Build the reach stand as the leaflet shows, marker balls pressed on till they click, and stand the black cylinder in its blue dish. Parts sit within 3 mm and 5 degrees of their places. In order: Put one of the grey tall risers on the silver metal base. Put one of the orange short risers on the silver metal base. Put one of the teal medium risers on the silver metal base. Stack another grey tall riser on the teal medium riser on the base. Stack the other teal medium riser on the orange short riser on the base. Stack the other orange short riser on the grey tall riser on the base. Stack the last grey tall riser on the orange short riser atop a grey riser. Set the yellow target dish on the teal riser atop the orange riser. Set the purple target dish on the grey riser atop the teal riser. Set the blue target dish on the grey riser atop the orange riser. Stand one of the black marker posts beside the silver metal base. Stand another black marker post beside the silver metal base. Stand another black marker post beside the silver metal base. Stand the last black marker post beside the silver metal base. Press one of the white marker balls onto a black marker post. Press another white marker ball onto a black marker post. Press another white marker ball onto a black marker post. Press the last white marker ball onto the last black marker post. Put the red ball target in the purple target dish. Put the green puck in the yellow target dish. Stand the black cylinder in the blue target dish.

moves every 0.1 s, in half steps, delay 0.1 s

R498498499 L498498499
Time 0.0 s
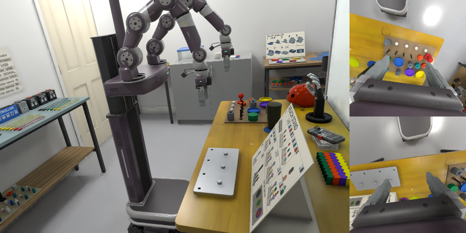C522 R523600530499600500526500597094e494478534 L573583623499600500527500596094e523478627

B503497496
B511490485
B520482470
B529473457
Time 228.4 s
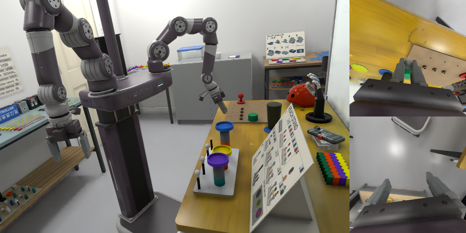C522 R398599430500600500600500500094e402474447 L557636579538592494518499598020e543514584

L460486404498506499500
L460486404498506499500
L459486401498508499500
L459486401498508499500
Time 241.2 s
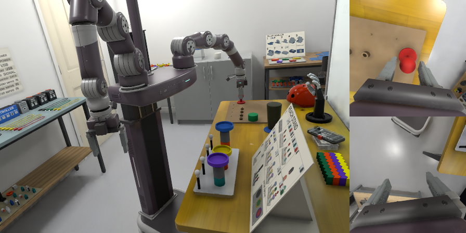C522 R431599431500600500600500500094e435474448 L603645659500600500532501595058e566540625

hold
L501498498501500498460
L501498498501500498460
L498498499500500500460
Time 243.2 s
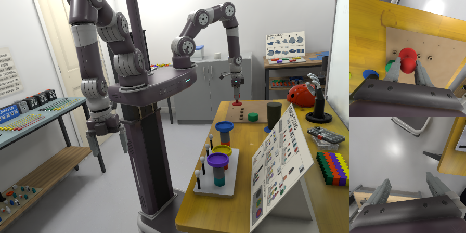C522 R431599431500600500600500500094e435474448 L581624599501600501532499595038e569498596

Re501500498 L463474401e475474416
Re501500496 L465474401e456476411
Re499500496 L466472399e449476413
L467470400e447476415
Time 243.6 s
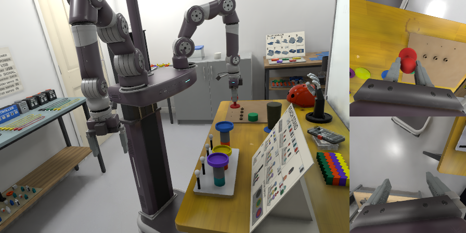C522 R431599431500600500600500500094e435474448 L572619577501600501532499595038e565492579

Re500500500 L467470402e437476420
L467470402e434478424
L467470400499500502500e437478427
L466472399e444480431
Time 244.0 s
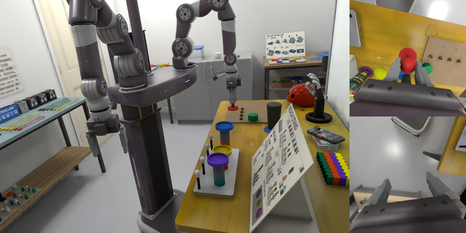C522 R431599431500600500600500500094e435474447 L564613555501600500532500595038e555487560

L464472399e447482436
L464472399e449482442
L461474400e454486448
L461474400e455486452
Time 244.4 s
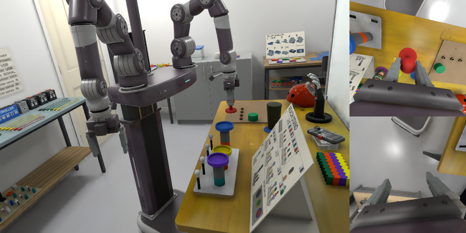C522 R431599431500600500600500500094e435474447 L557607533501600501532498595038e543482546

L461474400e460490456
Re501502504 L463474401e464492457
L463474401
L463474401497500503500
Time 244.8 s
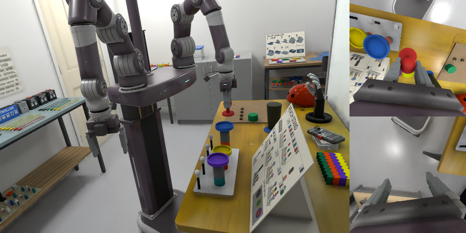C522 R431600431500600500600500500094e435474447 L548601511501600502532498595038e533480535

L463472403
L463472403
L463472401
L463472401
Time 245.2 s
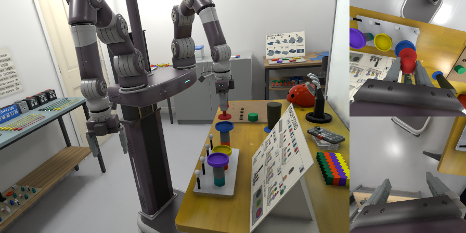C522 R431600431500600500600500500094e435474448 L540595490501600501532499595038e526480527

L463472401
L463474403
L463474403
L463482401
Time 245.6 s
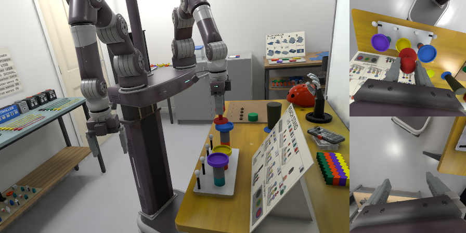C522 R431600431500600500600500500094e435474448 L532590468501600501532499595038e521484518

L463498403
L468528412
L474562429
L481578449
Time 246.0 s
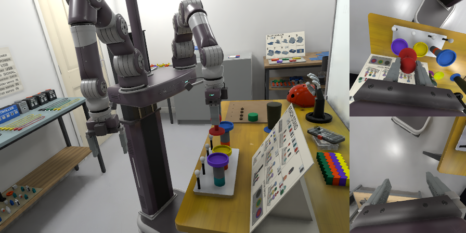C522 R431600431500600500600500500094e435474448 L525593447500600502532498595038e517495506

L488574468
L493558479
L495538488
L497518495
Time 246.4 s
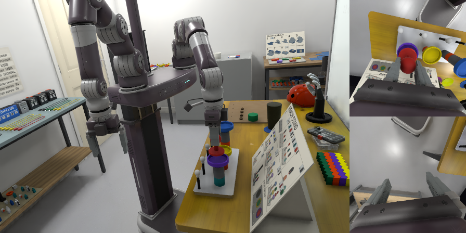C522 R431599431500600500600500500094e435474448 L522608440500600501532499595038e516511498

L498506499
hold
hold
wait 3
L500496506
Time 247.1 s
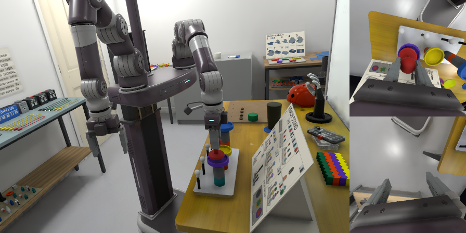C522 R431600431500600500600500500094e435474448 L522610440500600500532499595038e516513497

hold
hold
hold
L503510505
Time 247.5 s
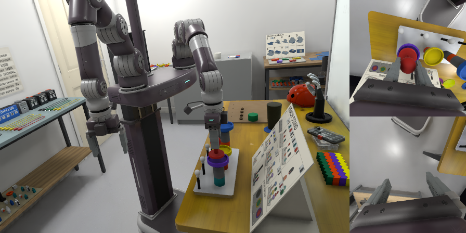C522 R431600431500600500600500500094e435474448 L522610440500600500532499595038e516513497

L506520508
L506518508
L502514507
hold
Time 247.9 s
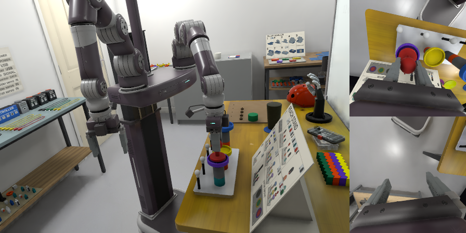C522 R431600431500600500600500500094e435474448 L523614441500600500532499595038e516515497

hold
hold
L501498502
hold
hold
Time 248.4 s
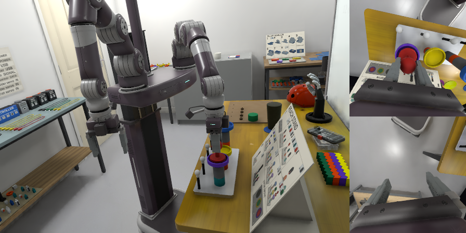C522 R431600431500600500600500500094e435474448 L523614441500600500532499595038e516515497

L499502502
L500506500
L500506500
L499506502
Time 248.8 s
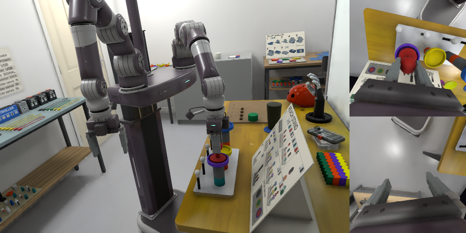C522 R431600431500600500600500500094e435474448 L523615441500600501532499595038e516516497

hold
hold
hold
L499500502500500500520
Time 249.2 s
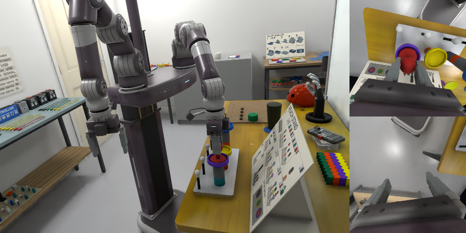C522 R431600431500600500600500500094e435474448 L523616441501600500532499595038e516517496

hold
hold
hold
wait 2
L499476504499500502515
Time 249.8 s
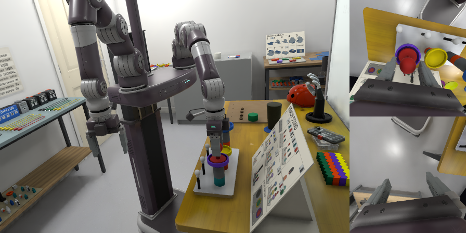C522 R431600431500600500600500500094e435474448 L523616441501600501532499595058e516517496

L500450506
L505422512
L510406524
L522412548
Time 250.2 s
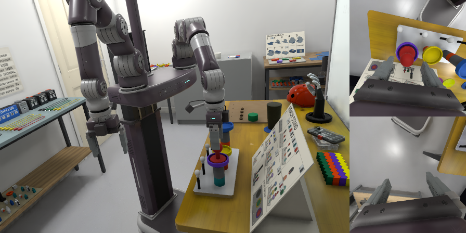C522 R431600431500600500600500500094e435474448 L524606441500600500532500595073e517509499

L535430568
L545464585
L551496595502500499500
L553516595
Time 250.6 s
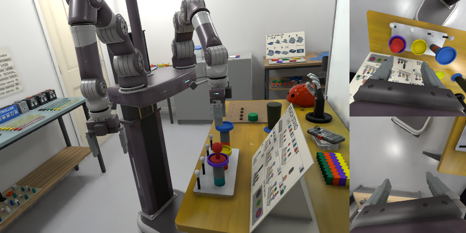C522 R431600431500600500600500500094e435474448 L531592455500600499532501595073e520492509

L551528595
L551534595
L551534595
L551534595
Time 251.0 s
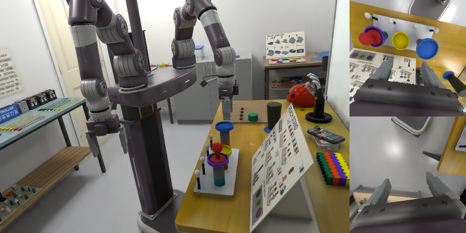C522 R431600431500600500600500500094e435474448 L542598475500600500532500595073e527487518

L551534595
L551534595
L551536595
L551536595
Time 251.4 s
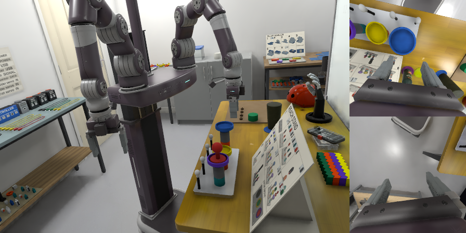C522 R431600431500600500600500500094e435474448 L553605495499600500532500595073e535487525

L551536595
L549534594
L551534595
L550536597
